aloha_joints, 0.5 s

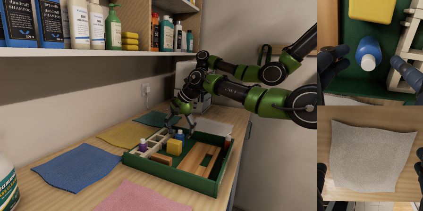R joints 13 29 74 41 -112 85, 620 -276 129, 0 0 -100, 9 -100 0, 126, tips 0 -75 146, 12 74 147, -12 74 147. L joints -25 20 79 -19 -63 -150, 612 10 66, 0 1 -100, 100 3 0, 59, tips 0 39 145, 12 -37 146, -12 -37 147. Torso joints 757. Base. Camera 371 696 386, 43 -86 -27, -89 -45 2
[-0.435, 0.345, 1.373, -0.333, -1.100, -2.620, 0.47, 0.000, 0.039, 0.145, 0.012, -0.037, 0.146, -0.012, -0.037, 0.147, 0.225, 0.512, 1.297, 0.718, -1.955, 1.487, 1.00, 0.000, -0.075, 0.146, 0.012, 0.074, 0.147, -0.012, 0.074, 0.147, 0.757, 0.000, 0.000, 0.000]

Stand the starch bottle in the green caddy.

[-0.433, 0.341, 1.347, -0.334, -1.067, -2.607, 0.43, 0.000, 0.035, 0.145, 0.012, -0.033, 0.146, -0.012, -0.033, 0.147, 0.225, 0.512, 1.297, 0.718, -1.955, 1.487, 1.00, 0.000, -0.075, 0.146, 0.012, 0.074, 0.147, -0.012, 0.074, 0.147, 0.757, 0.000, 0.000, 0.000]
